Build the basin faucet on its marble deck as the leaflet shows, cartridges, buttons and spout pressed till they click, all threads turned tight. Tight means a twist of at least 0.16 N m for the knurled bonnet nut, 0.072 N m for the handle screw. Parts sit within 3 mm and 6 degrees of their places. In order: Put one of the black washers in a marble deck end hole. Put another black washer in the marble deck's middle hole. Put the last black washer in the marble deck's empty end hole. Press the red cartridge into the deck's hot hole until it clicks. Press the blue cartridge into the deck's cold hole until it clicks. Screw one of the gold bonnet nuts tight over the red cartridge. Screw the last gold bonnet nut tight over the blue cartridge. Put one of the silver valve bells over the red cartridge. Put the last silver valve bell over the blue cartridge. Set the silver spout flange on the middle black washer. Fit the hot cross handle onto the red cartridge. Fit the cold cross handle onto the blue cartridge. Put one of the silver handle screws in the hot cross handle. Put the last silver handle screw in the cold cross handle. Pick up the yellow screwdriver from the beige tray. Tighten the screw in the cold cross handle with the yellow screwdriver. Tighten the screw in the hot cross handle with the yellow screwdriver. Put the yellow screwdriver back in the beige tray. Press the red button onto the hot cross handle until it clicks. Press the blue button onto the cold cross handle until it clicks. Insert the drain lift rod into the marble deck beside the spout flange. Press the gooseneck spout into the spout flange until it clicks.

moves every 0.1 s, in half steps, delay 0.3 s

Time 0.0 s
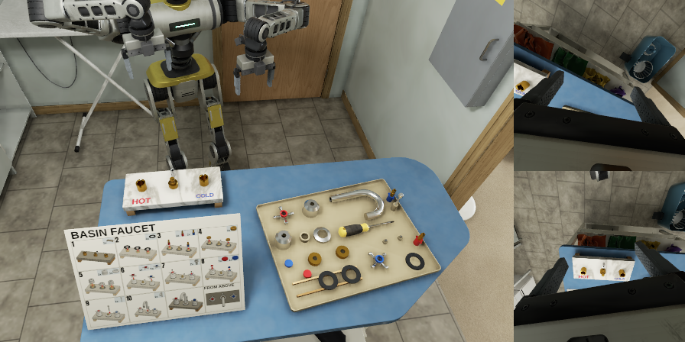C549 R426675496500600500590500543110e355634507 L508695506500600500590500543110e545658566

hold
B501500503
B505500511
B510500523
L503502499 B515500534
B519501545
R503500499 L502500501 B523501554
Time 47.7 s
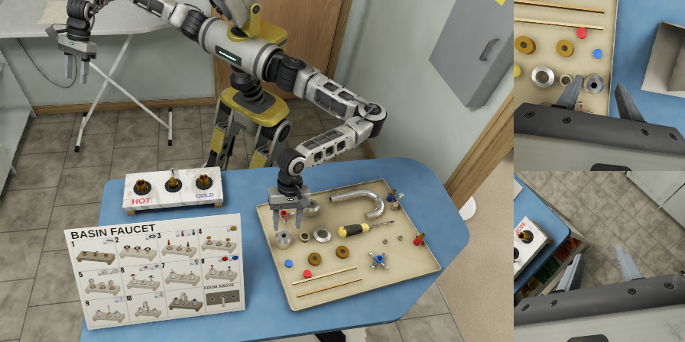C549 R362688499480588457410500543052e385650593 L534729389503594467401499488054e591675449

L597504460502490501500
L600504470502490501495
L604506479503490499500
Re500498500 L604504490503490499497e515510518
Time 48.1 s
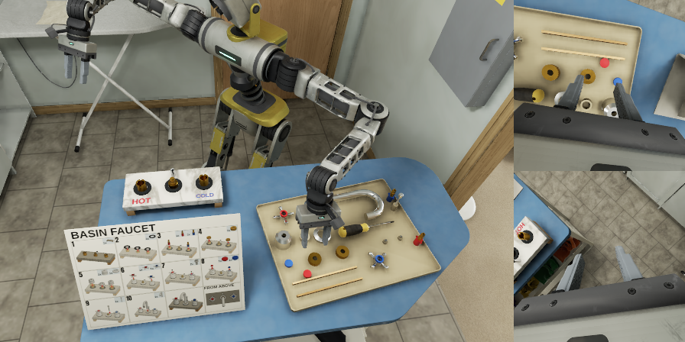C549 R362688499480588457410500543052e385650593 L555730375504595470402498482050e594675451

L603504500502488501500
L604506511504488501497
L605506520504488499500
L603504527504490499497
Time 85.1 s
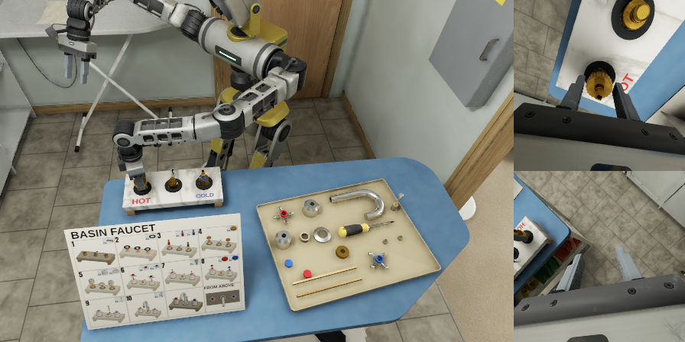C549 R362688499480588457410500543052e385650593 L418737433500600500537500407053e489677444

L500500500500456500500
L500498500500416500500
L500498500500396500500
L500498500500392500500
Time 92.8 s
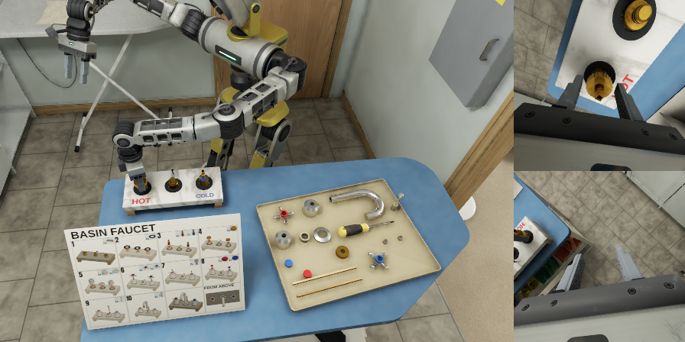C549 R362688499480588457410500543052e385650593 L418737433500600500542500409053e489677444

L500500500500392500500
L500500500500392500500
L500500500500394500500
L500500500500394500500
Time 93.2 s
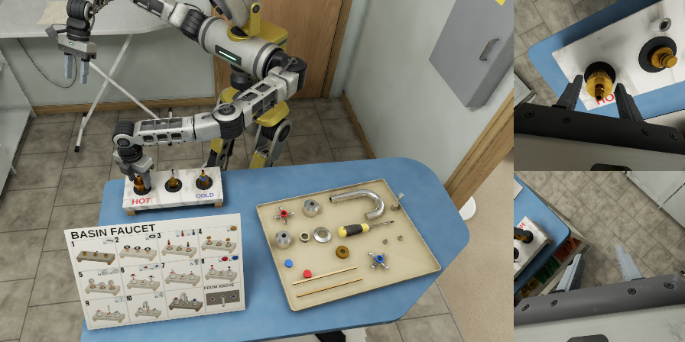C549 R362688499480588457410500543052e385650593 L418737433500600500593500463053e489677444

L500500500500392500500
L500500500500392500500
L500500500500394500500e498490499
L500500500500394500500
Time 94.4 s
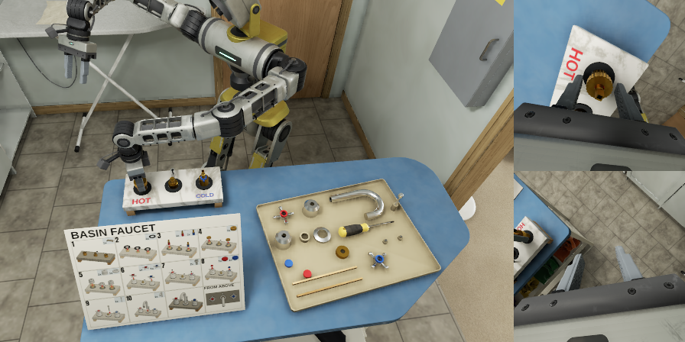C549 R362688499480588457410500543052e385650593 L418737433500600500455500590053e489675444

L500500500501394498500
L500500500501392498500
L500500500498392499500
L500500500498394499500
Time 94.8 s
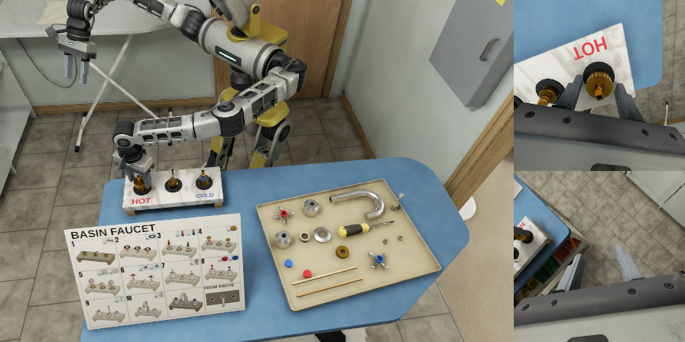C549 R362688499480588457410500543052e385650593 L418737433500600500405500531053e489675444

L500500500500394500500
L500500500500394500500
L500500500500394500500
L500500500500400500500
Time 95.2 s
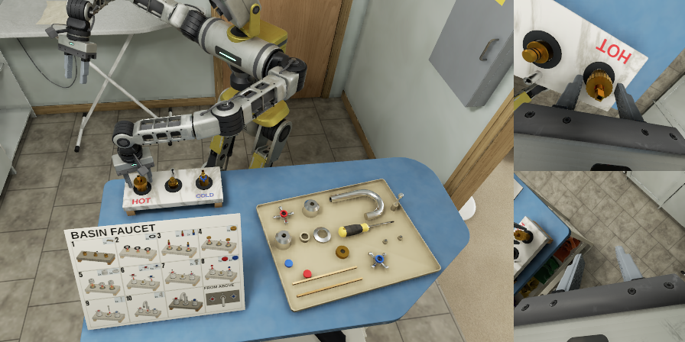C549 R362688499480588457410500543052e385650593 L418737433500600500408500462053e489674445

L500500500500436500500
hold
hold
hold
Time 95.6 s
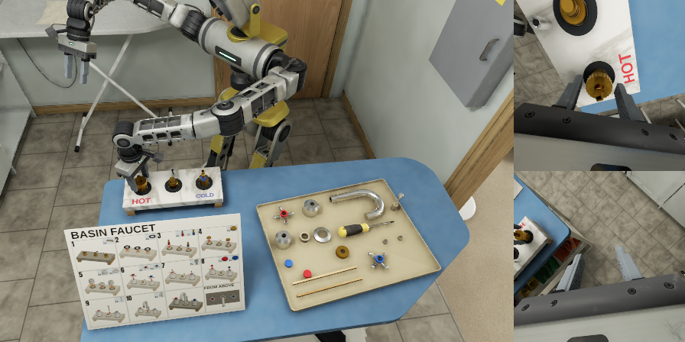C549 R362688499480588457410500543052e385650593 L418737433500600500467500406053e489674445

L500500500500500500481
hold
hold
hold
L500500500500524500500
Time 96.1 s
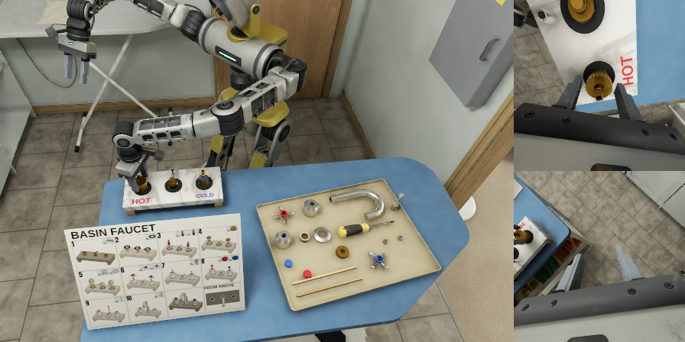C549 R362688499480588457410500543052e385650593 L418737433500600500471500404047e489674445

L500500500500568500492
L500500500500596500500
L500500500500606500500
L500500500500606500500
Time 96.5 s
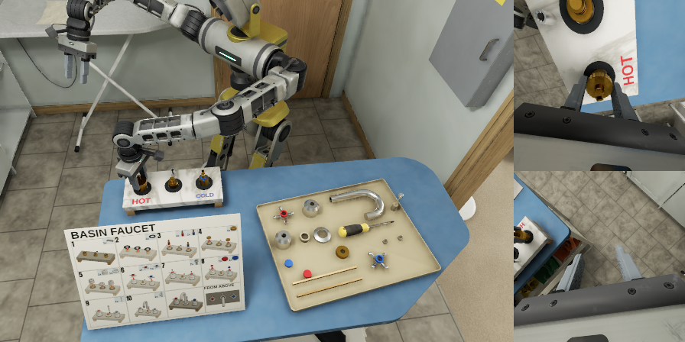C549 R362688499480588457410500543052e385650593 L418737433500600500464500407039e489674445

L500500500500606500500
L500500500500608500500
L500500500500608500500
L500500500500606500500
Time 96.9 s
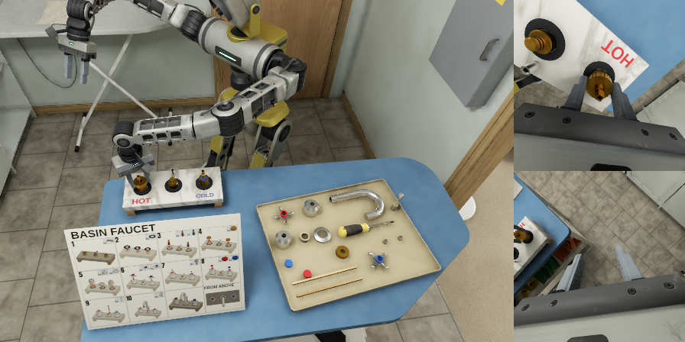C549 R362688499480588457410500543052e385650593 L418737433500600500410500457039e489675445

L500500500500606500500
L500500500502608501500
L500500500502608501500
L500500500500606500500
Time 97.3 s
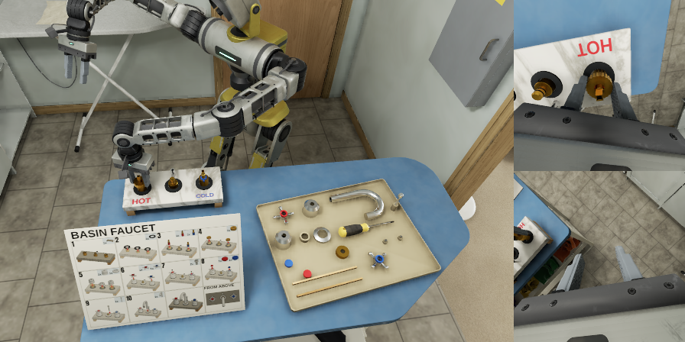C549 R362688499480588457410500543052e385650593 L418737433500600500406500534039e489675444

L500500500500606500500
L500500500500606500500
L500500500500608500500
L500500500500608500500
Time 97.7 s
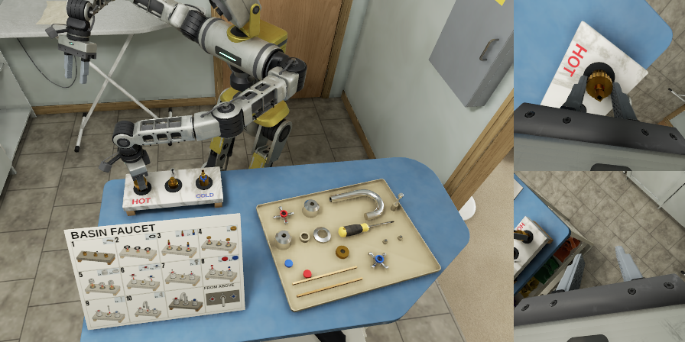C549 R362688499480588457410500543052e385650593 L418737433500600500460500591039e489676444

L500500500500606500500
L500500500500606500500
L500500500500608500500
L500500500501608498500
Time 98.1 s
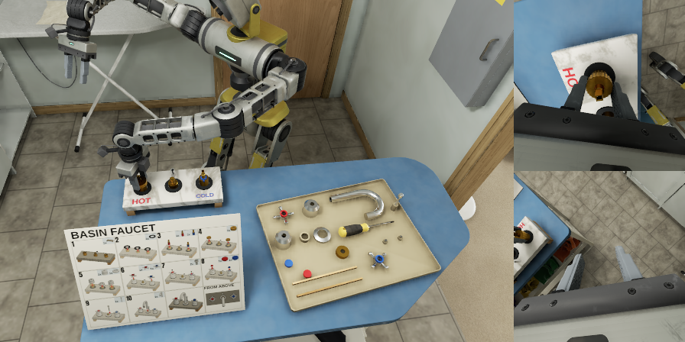C549 R362688499480588457410500543052e385650593 L418737433500600500538500593039e489676444

L500500500501606498500
L500500500500606500500
L500500500500608500500
L500500500501608498500
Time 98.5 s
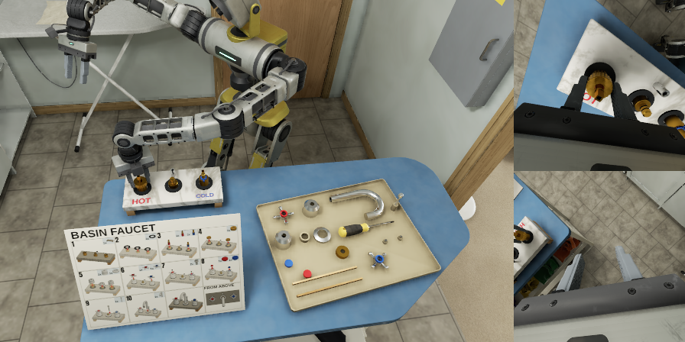C549 R362688499480588457410500543052e385650593 L418737433500600500593500537039e489677444

L500500500500606500500
L500500500500606500500
L500500500500608500500
L500500500500584500500
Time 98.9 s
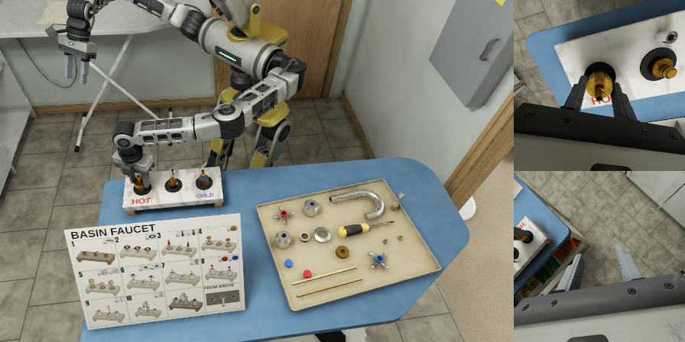C549 R362688499480588457410500543052e385650593 L418737433500600500591500459039e489677444

L500500500500540500500
hold
hold
L500500500500500500514
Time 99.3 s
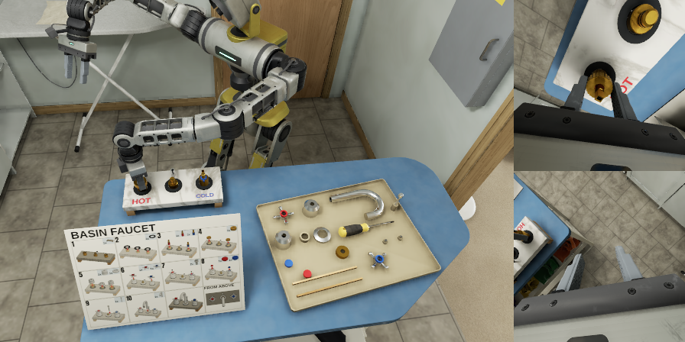C549 R362688499480588457410500543052e385650593 L418737433500600500541500409039e489677444

hold
hold
hold
L500500500500492500500
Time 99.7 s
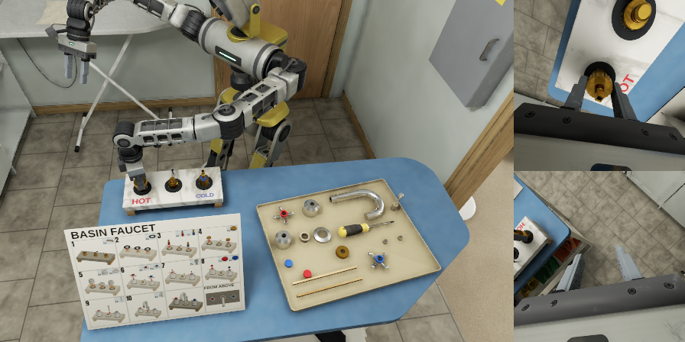C549 R362688499480588457410500543052e385650593 L418737433500600500537500407042e489677444

L500500500500456500500
L500500500500416500500
L500500500500398500500
L500500500500394500500
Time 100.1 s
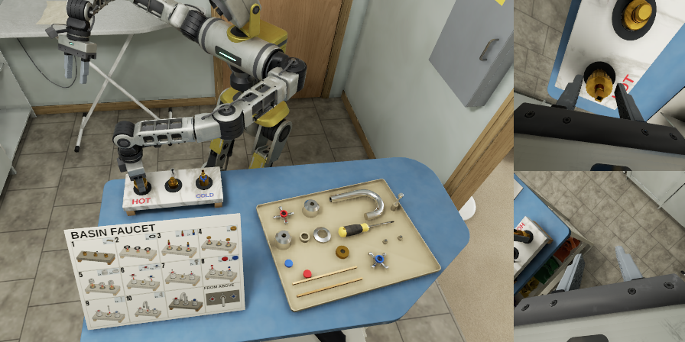C549 R362688499480588457410500543052e385650593 L418737433500600500537500407053e489677444

L500500500500392500500
L500500500500392500500
L500500500500394500500
L500500500500394500500
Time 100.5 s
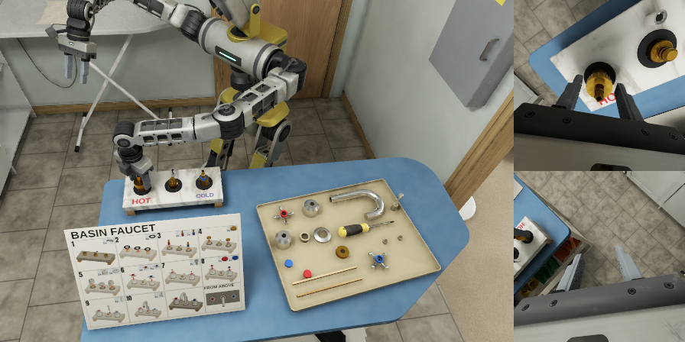C549 R362688499480588457410500543052e385650593 L418737433500600500589500454053e489677444

L500500500500394500500
L500500500500394500500
L500500500500394500500e500490500
L500500500500392500500
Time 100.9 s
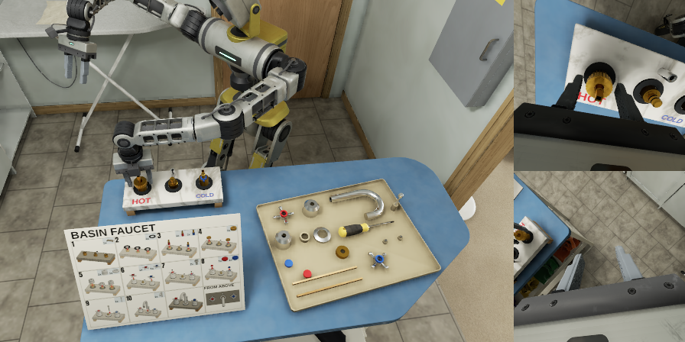C549 R362688499480588457410500543052e385650593 L418737433500600500595500532053e489677444

L500498500500392500500
L500500500500394500500
L500500500500394500500
L500500500500394500500
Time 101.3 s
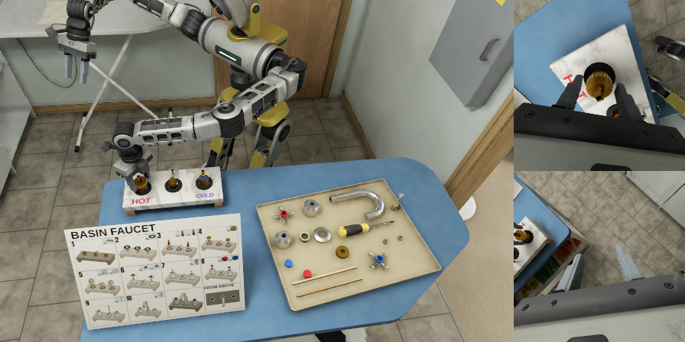C549 R362687499480588457410500543052e385650593 L418737433500600500552500585053e489676444

L500500500500394500500
L500500500501394498500
L500500500501392498500
L500500500500392500500
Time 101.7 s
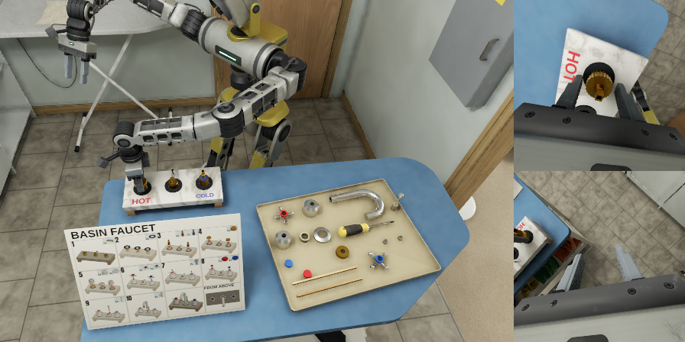C549 R362688499480588457410500543052e385650593 L418737433500600500465500594053e489675444

L500500500498394499500
L500500500498394499500
L499500502500394500500
L500500500500394500500
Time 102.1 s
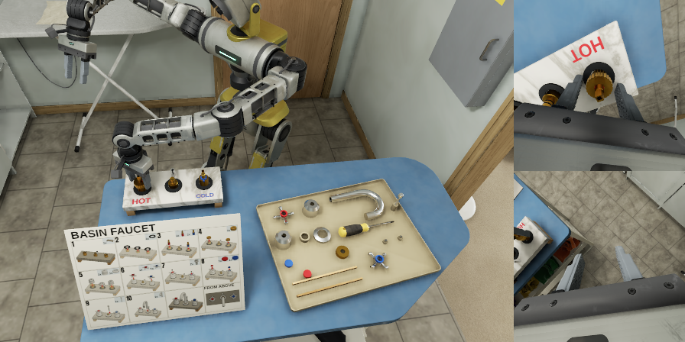C549 R362688499480588457410500543052e385650593 L418737433500600500408500540053e489675444

L501500498500394500500
L500500500500394500500
L500500500500392500500
L500500500500400500500
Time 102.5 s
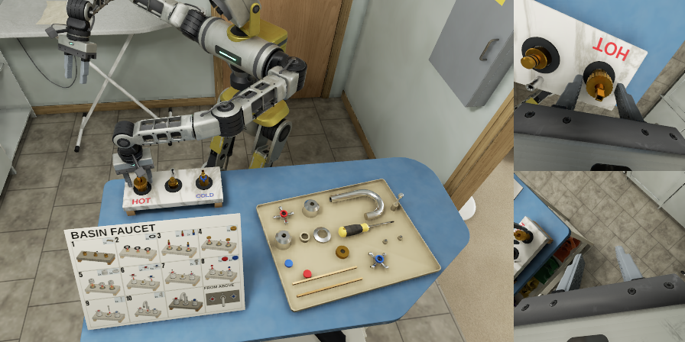C549 R362688499480588457410500543052e385650593 L418737433500600500407500462053e489675445

L500500500500438500500
L500500500500478500500
hold
hold
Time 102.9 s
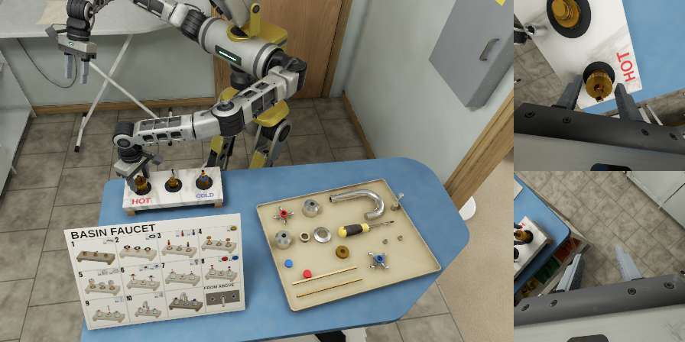C549 R362688499480588457410500543052e385650593 L418737433500600500461500408053e489674445

L500500500500500500481
hold
hold
L500500500
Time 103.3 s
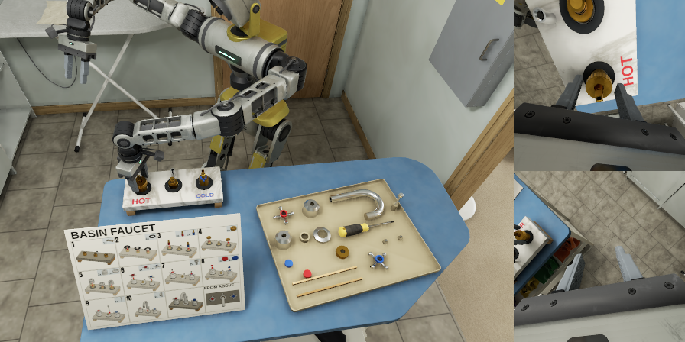C549 R362688499480588457410500543052e385650593 L418737433500600500470500405053e489674445

L500500500500508500500
L500500500500546500500
L500500500500584500490
L500500500500602500500
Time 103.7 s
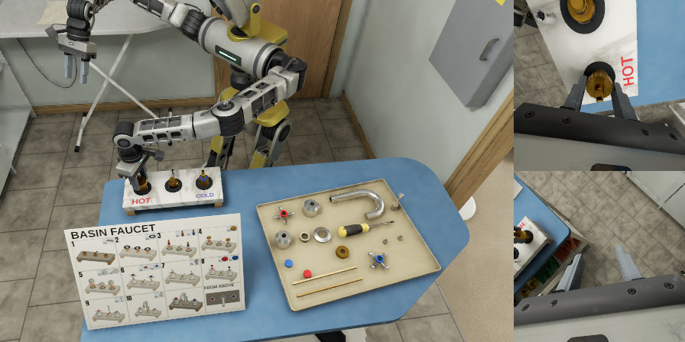C549 R362688499480588457410500543052e385650593 L418737433500600500470500405040e489674445

L500500500500606500500
L500500500500608500500
L500500500500608500500
L500500500500606500500
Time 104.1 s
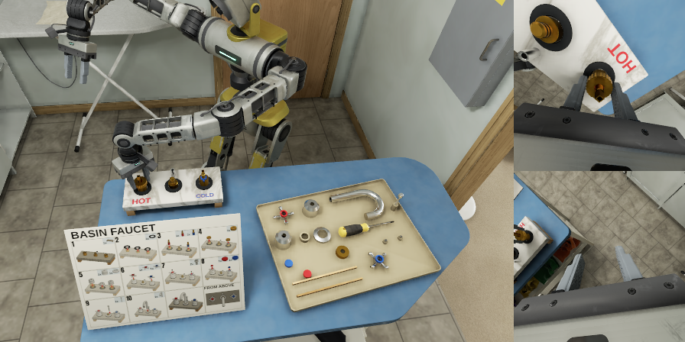C549 R362688499480588457410500543052e385650593 L418737433500600500420500440040e489675444

L500500500500606500500
L500500500500608500500
L500500500500608500500
L500500500500606500500
